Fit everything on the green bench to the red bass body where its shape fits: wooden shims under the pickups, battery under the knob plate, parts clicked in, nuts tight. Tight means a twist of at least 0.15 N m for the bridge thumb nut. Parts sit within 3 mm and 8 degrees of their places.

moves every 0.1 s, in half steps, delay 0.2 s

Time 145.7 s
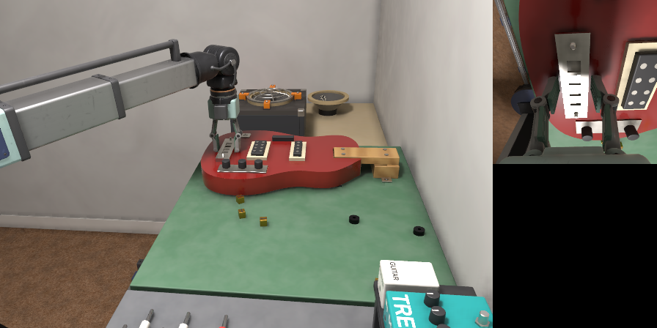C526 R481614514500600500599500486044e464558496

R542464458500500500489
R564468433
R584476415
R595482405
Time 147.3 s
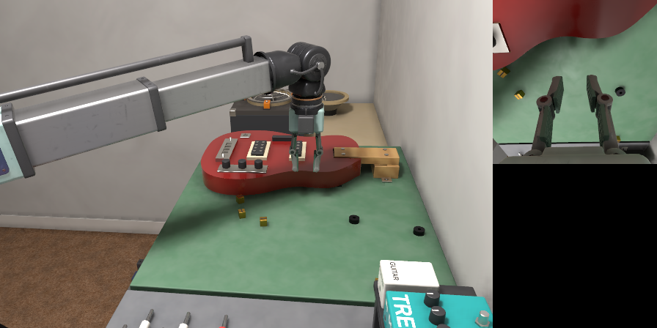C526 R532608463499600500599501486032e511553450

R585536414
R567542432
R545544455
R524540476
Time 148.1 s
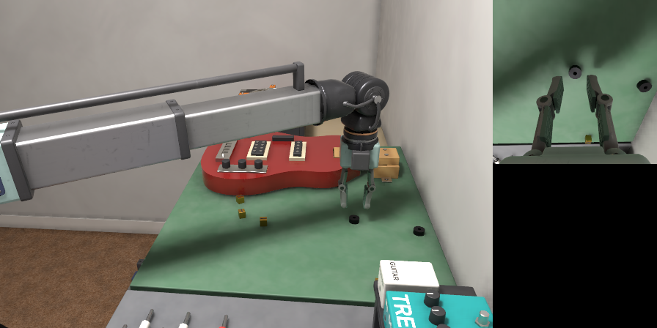C526 R551619444500600500599500486032e527563435

hold
hold
hold
R500506500500492500500
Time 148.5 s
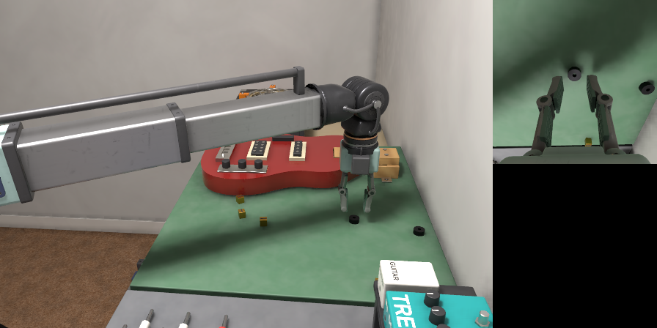C526 R551620443500600500599500486032e527563435

R500514500500486500500
R499524502500480500500
R499530502500480500500
R499530502500484500500
R500526500
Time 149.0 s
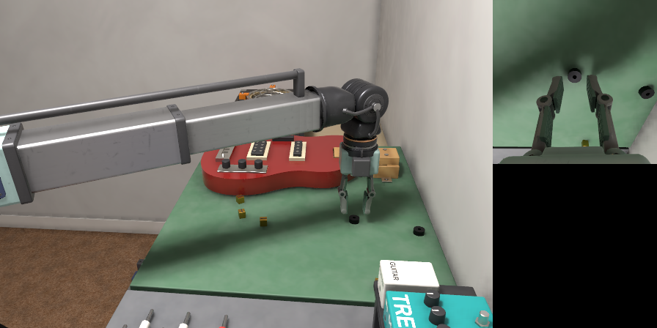C526 R551622444500600500600500493032e527566435

R500520500
R500512500
R500508500
hold
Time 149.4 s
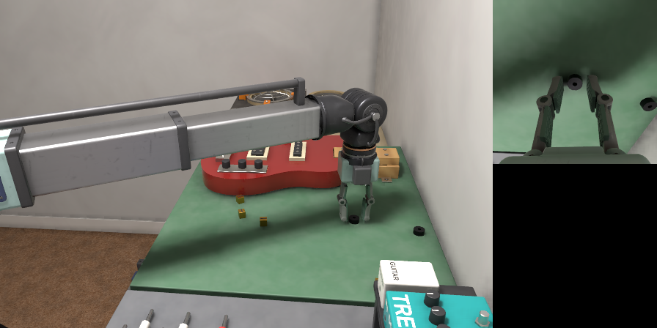C526 R551626444500600500600500498033e527569435

R500502500500500500468
hold
hold
hold
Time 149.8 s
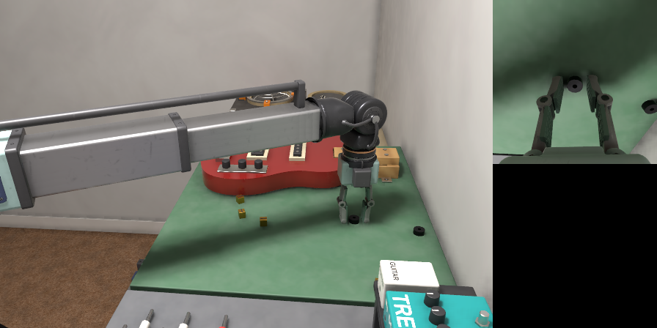C526 R551627444500600500600500498033e527570435

hold
hold
R500492500
R500480500
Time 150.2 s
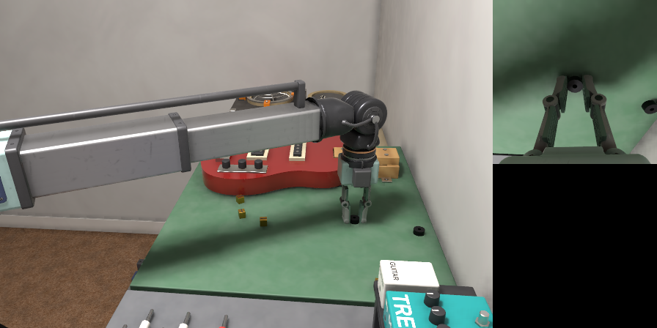C526 R551627444500600500600500498020e527570435

R490458507500498500500
R474436519500494500500
R451422539500484500500
R426422558500474500500
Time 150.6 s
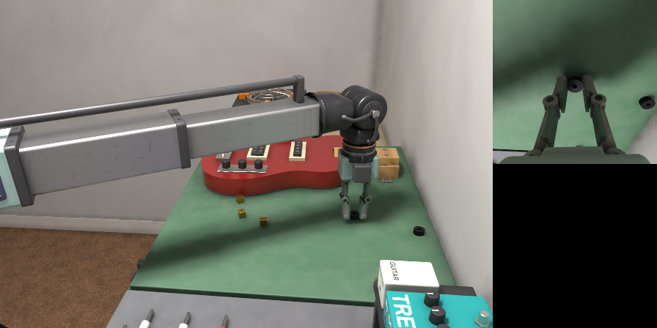C526 R549622445500600500600500499020e526565436

R408430574500464500500
R395442583500460500500
R390452588500458500500
R387460591500458500500
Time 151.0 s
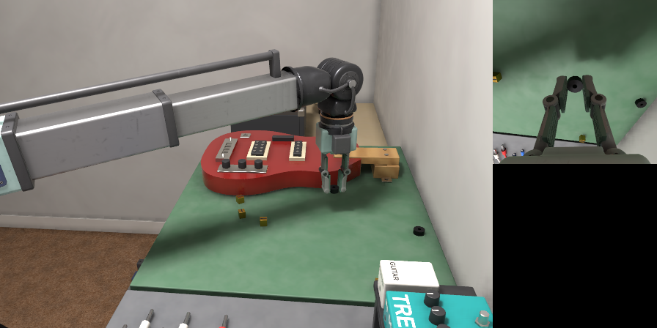C526 R537610455500600500599500516020e514555445

R387466591500458500500
R386470592500458500500
R384474592500458500500
R384480592500458500500
